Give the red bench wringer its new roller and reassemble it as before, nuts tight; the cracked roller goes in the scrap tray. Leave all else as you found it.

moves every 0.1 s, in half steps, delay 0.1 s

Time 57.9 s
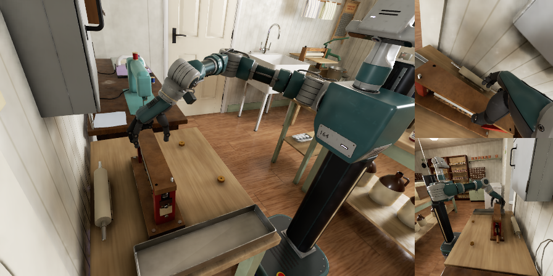C533 R461597383500600502409501459074t515502625i524591625m506591625r490540566l478539559e523549465

R503542500t500504500i500495500m500495500
R504528498t500504500i500495500m500495500
R504514498t500504500i500495500m500495500
Rt500504500i500495500m500495500
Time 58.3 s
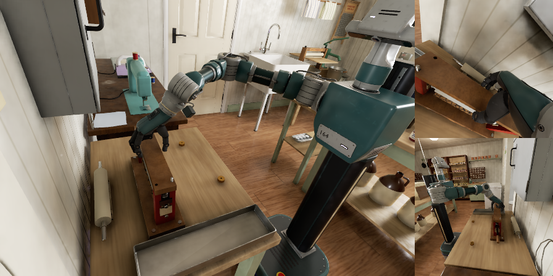C533 R461606383500600502409501459062t515507625i524584625m506584625r490540566l478539559e523553466

Rt500504500i500495500m500495500
Rt500504500i500499500m500495500
Rt499500500m500499500
Rt500513499i499493499m500494498r500500499l501500499
Rt501527496i499486498m500488497r500500497l501500497
R503498500t503536492i498481497m499482495
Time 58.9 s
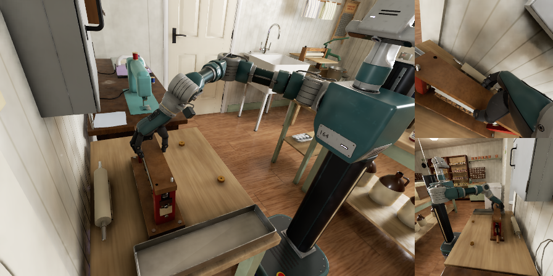C533 R461606383500600502409501459054t515511624i524580625m506580625r490540565l479539559e523554466

Rr500500497l501500497
Rt503537491i498480497m499481495r500500497
Rr500500497l500500498
Rr500500497l500500498
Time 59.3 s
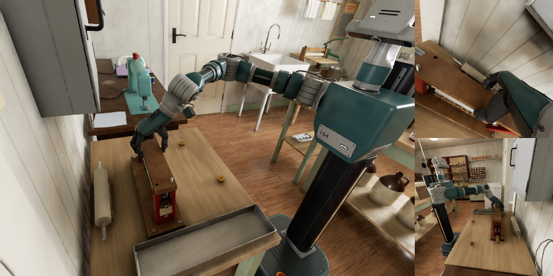C533 R461606383500600502409501458052t515512625i523579625m506579625r490540561l479539555e523554466

R503496500
R503480500r500501497l500501498
R503462500e501482498
R503448500e503476500
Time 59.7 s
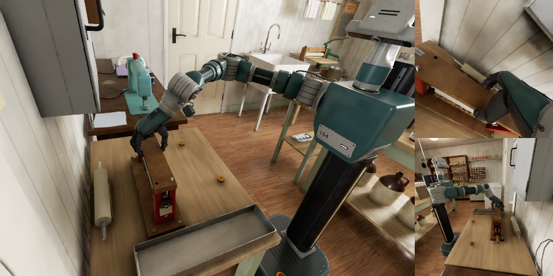C533 R461604383500600502409501459052t515512625i523579626m506579625r491541558l479540553e523553466

R506444502r499501499l500501499
R519450512
R536446522499502502500
R564466535499504502500t502531489i499480495m500480494r500502499l500501499
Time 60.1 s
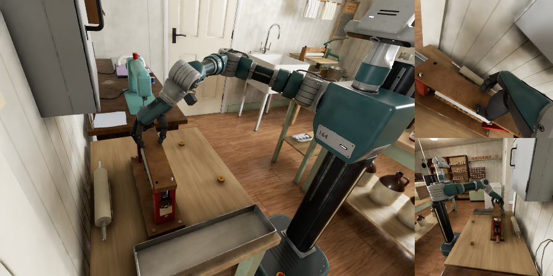C533 R461596383500600502409501458038t516523624i523576626m506577625r490541557l478541551e524549467

R574508541500504500500t498476506i502512502m501511504r500499507l501498506
R570538540501504498500
R543534522
R516512505r500500502
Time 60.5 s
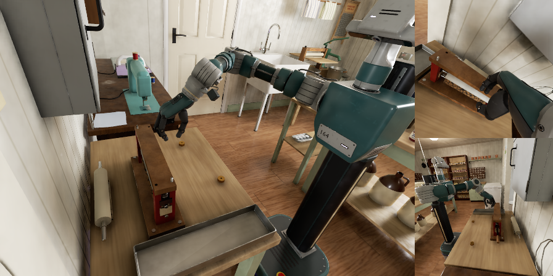C533 R477596393500600501408500462034t516524624i524572625m506573625r490540563l479539557e529549478

R504500498500500500500r500500502l500500502
Rr500500502
Rr500500502l500500502
R501496498t500496500i500504500m500504500
R498492496t500491500i500510500m500510500
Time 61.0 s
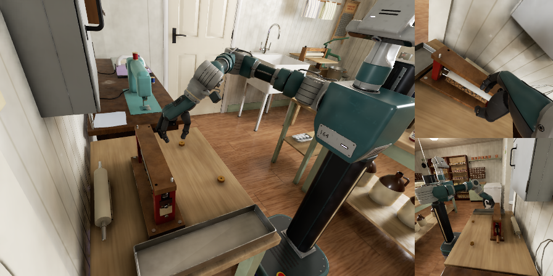C533 R477597393500600501408500462040t515519624i524574625m506574625r490540565l479539559e530550480

R493486492t500486500i500514500m500514500
R487484488t500486500i500514500m500514500
R479484484500498500500
R473484482m500504500
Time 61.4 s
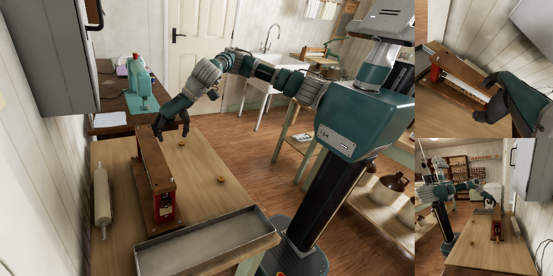C533 R475595391500600501408500462068t515505624i524589625m506589625r490540566l479539560e529549478

R470484480500498500500
R470486480
R468490479502498501500
R470492480
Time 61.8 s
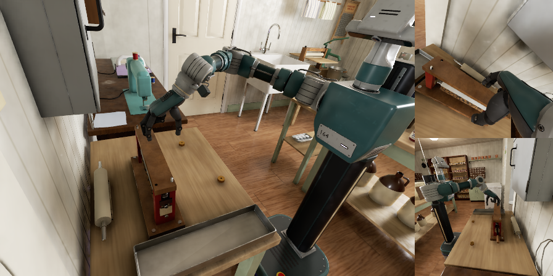C533 R468592387500600501408501460076t515501624i524593625m506593625r490540566l479539560e526548472

R474496481499498502500
R481498486
R487502490
R493510492
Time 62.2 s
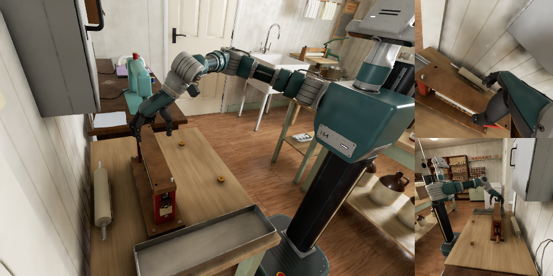C533 R462591384500600502409501459076t515501624i524593625m506593625r490540566l479539560e524548467

R498518496
R501526498
R503534500t500505500i500494500m500496500
R503544500t500506500i500493500m500495500
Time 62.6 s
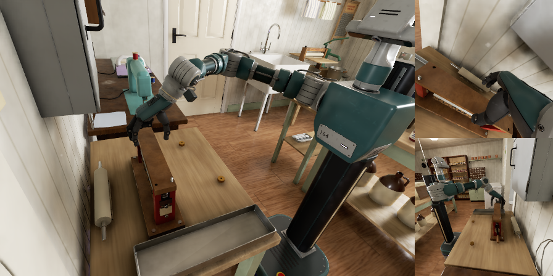C533 R461595383500600502409500459076t515501624i524593625m506593625r490540566l479539560e523550466

R503548500t500506500i500493500m500495500
R504538498t500506500i500494500m500495500
R503524500t500505500i500494500m500495500
R503510500500500500500t500505500i500494500m500495500
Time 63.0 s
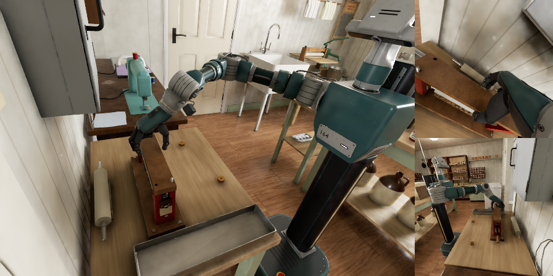C533 R461604383500600502409500459062t515508624i524584625m506587625r490540566l479539560e523553466

Rt500504500i500500501m500495500
Rt500499500m500495500
Rt500502500i500498500m500499500
Rt500516499i499491499m500493499r500500498l500500498
Rt502530495i499485498m500487497r500500497l501500497
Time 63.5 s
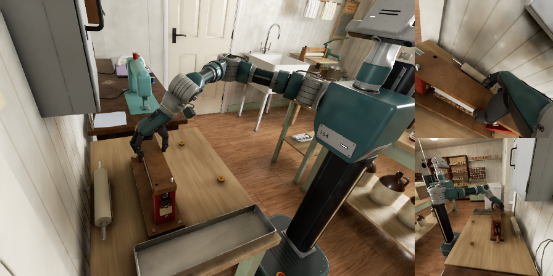C533 R461606383500600502409500459056t515510624i524582626m506581626r490540566l479539560e523554466

Rt503537491i498482497m499483495r500500497
Rr500500497l501501497
Rt503537490i498480496m499481495r500500497
Rt503536490r500500497l500500498
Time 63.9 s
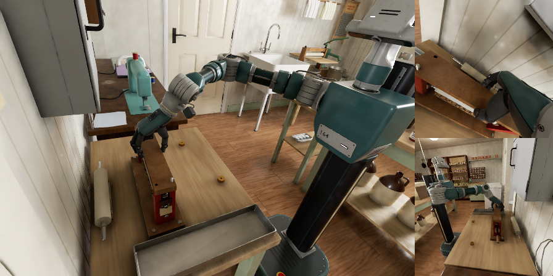C533 R461606383500600502409501459052t515514624i524581625m506581625r490540562l479539556e523554466

Rr500500497l500500498
hold
Rr500501497l500501498
hold
R504498501
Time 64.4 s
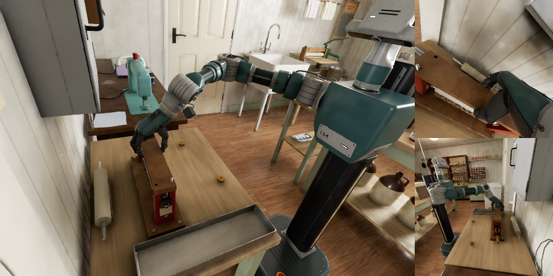C533 R461606383500600502409501459052t515514624i523580625m506580625r490540559l479540553e523554466

Rr500501499l500501499
hold
hold
R503484500i499480497r499501499
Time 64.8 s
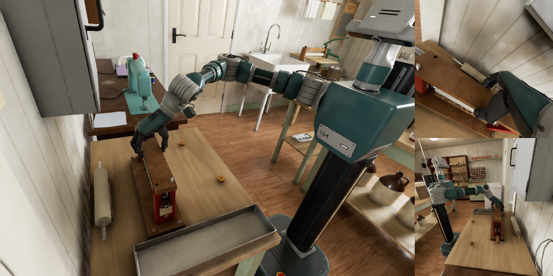C533 R461606383500600502409501459052t515514624i523580625m506580625r490542557l478541551e523554466

R503470500
R503462500
R503464500e501484498
R503466500e499484494
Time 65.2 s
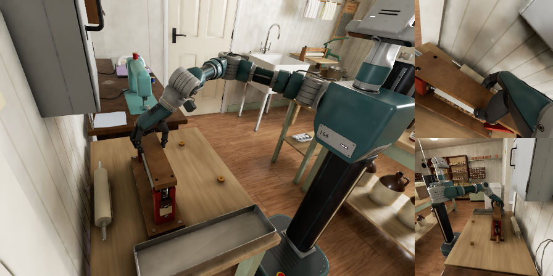C533 R461601383500600502409501459052t515514624i524580626m506580625r490543556l478542551e523552466

R504470498e501488498
R504480498e500494497
Re500496497
hold
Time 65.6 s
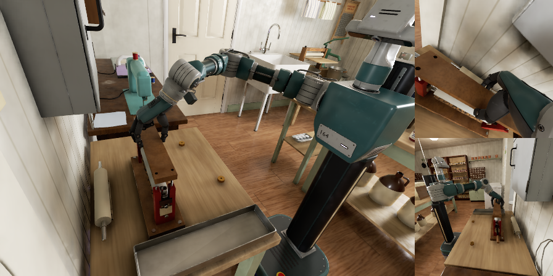C533 R461596383500600502409500459052t515514624i524580626m506580625r489543556l478542551e523550466

hold
R503480500
R504468501
R517468508
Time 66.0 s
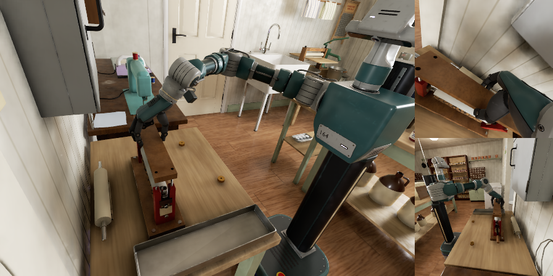C533 R461594383500600501409500459052t515514624i524580626m506580625r489543556l478542551e524549466

R534482518
R554502531500502500500
R572520541500504500500
R578538546500506500500
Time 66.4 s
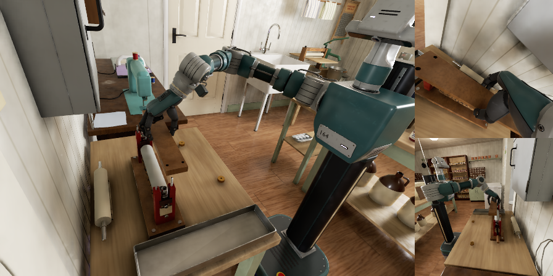C533 R469592388500600501408500460052t515514624i524580626m506580625r489543556l478542551e526548472

R578552546
R574562541501504498500
R571568538501506498500
R565574536501506498500
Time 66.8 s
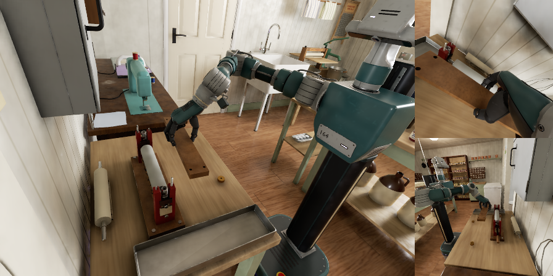C533 R486604398499600501407500463052t515514624i524580626m506580625r489543556l478542551e533553485

R560580533500506500500
R551586528500506500500e521524526
R545590524501504498500e512520517
R535594516501504498500
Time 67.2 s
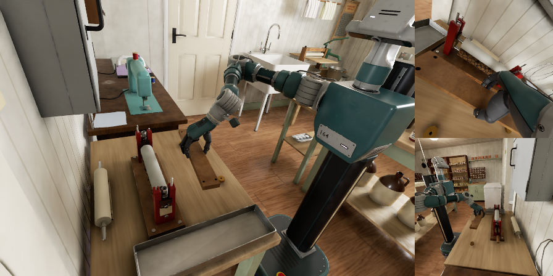C533 R498623405499600502405500468052t515514624i524580626m506580625r489543556l478542551e538559492

R526596512
R515582506500502500500
R508564503
R504542501500502500500
